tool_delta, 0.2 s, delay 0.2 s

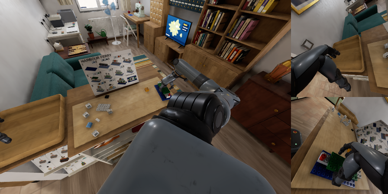R 169 591 563, 1 100 0, -99 1 -15, 42, tips 17 8 115, 28 90 120, 6 44 71, -13 41 63. L -519 344 125, 0 100 0, 85 0 -53, 96, tips 17 13 122, 29 -106 123, 6 -107 125, -18 -107 121. Base. Head -58 51. Camera 656, 0 77 63, 100 0 0

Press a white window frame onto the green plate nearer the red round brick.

R499501489501500500497t500500500i499494498m500500504r500499503 L501499500 B500500500
